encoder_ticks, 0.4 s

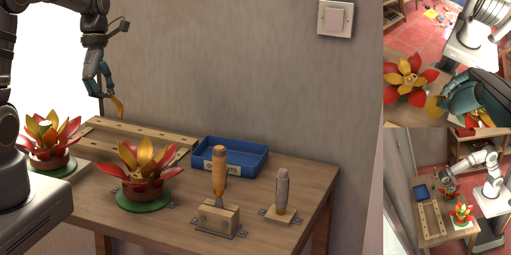R joints -4 17 -2 98 -9 86 -158, 413 -42 1037, 27 -34 -90, -93 16 -34, 0, tips 14 32 104, 18 45 101, 3 42 100. Torso joints 574. Base. Camera -706 -826 1592, 81 40 -43, 44 -90 -1
2001,2237,2023,3162,1948,3028,253,0,14,32,104,18,45,101,3,42,100,574,0,0,2048

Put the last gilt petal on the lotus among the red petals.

2003,2236,2022,3162,1949,3028,251,0,14,38,102,18,43,100,4,40,98,574,-31,-31,2048
